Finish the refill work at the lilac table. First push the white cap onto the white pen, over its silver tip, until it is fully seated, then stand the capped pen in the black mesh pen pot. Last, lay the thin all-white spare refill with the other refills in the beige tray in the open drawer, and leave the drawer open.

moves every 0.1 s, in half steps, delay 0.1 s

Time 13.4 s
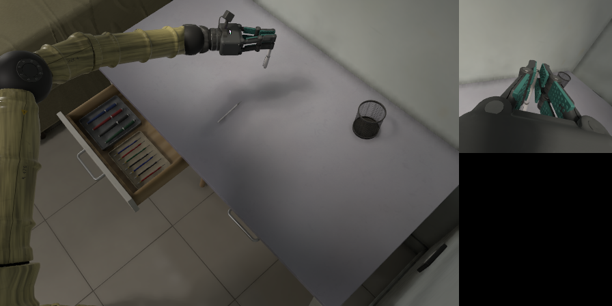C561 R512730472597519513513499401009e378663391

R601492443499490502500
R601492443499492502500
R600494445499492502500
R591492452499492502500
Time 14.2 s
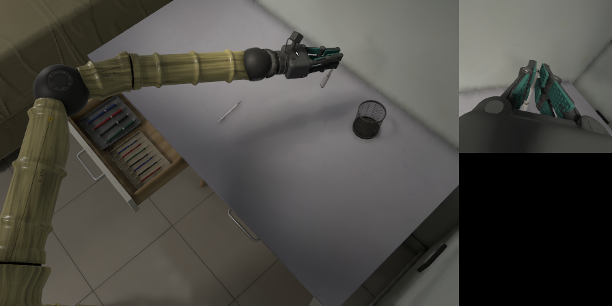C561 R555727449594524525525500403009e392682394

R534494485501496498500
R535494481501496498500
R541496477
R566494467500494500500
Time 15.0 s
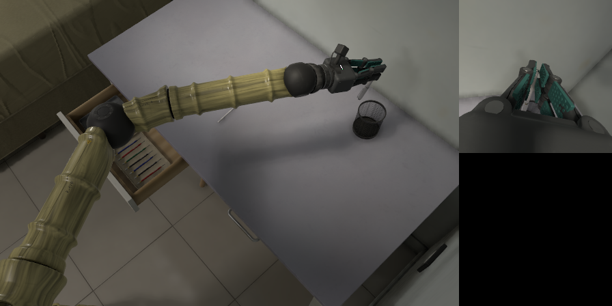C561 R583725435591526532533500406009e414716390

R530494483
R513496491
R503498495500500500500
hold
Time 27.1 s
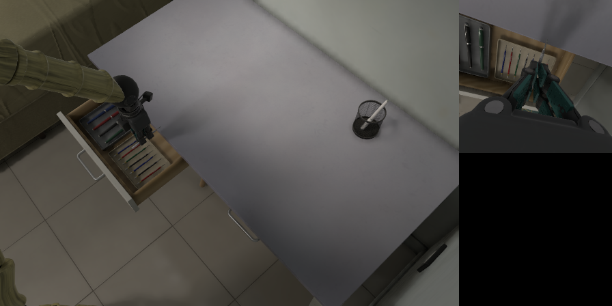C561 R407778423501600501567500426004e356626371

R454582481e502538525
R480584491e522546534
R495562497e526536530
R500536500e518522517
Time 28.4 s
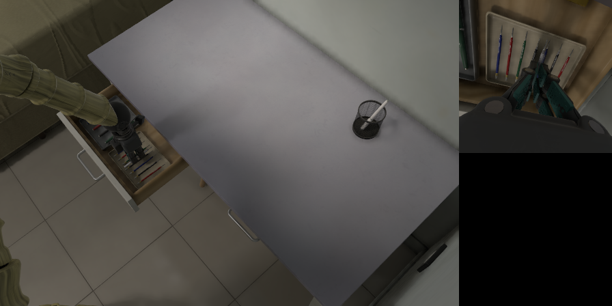C561 R398802420500600500565500424004e359639379

R502530501e516522514
R500522500e511516509
Re505508504
R500502500
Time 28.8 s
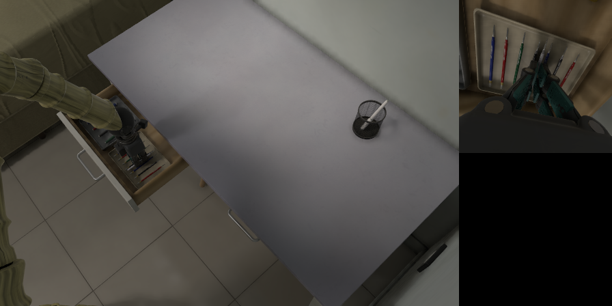C561 R399808420500600500565500424004e361642382

R500500500
hold
hold
hold
hold
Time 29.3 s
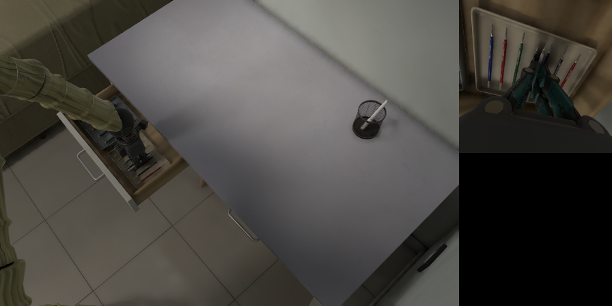C561 R399808420500600500565500424004e362643382

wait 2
R500500500500500500510
R500500500500500500508
R500502500
hold
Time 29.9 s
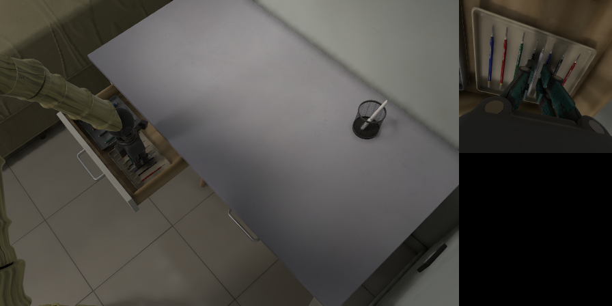C561 R399808420500600500565500424014e362643382

R500498500
R500488500
R500470500e488478488
R500448500e481464478
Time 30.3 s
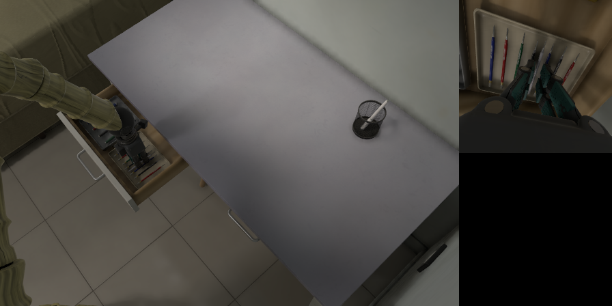C561 R399806420500600500565500424014e361642381

R500426500498500499540e473450468
R498410499498500499540
R498400499500500500540e476432452
R498398499500500500540e491428447
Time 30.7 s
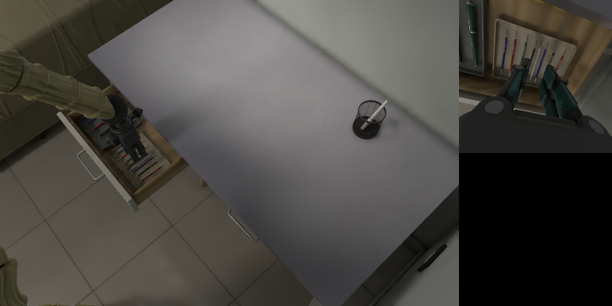C561 R399789420500600500566500424040e356631374

R502406501500500500540e488440450
R502420501497500501540e479456459
R500442500497500501532e485470471
R500462500e498476479
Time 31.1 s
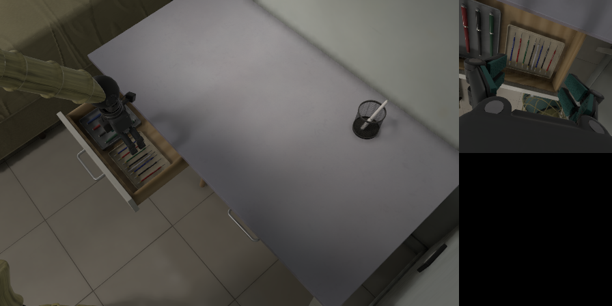C561 R399769420500600500565500424112e352618364

R500482500e505486489
Re502494496
R498500499
hold
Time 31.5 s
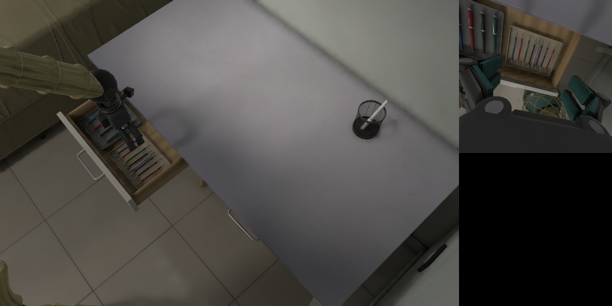C561 R399766420500600500565500424112e352614361

hold
hold
hold
hold
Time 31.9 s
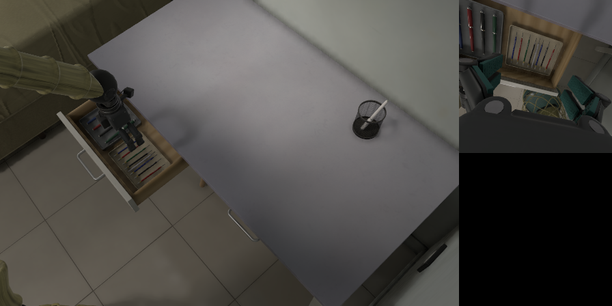C561 R399766420500600500565500424112e352615361

hold
hold
hold
hold
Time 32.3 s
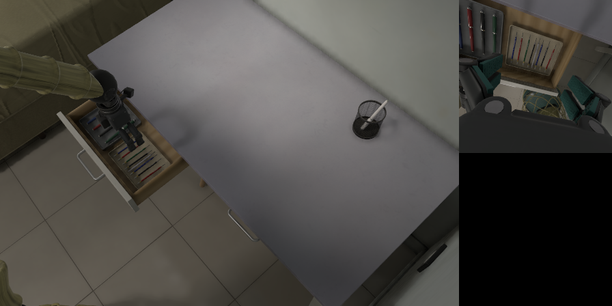C561 R399766420500600500565500424112e352615361

hold
hold
hold
hold
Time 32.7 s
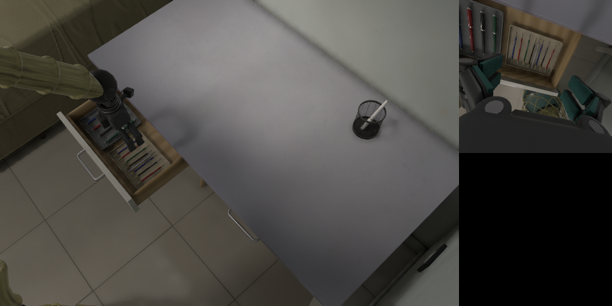C561 R399766420500600500565500424112e352615361

done
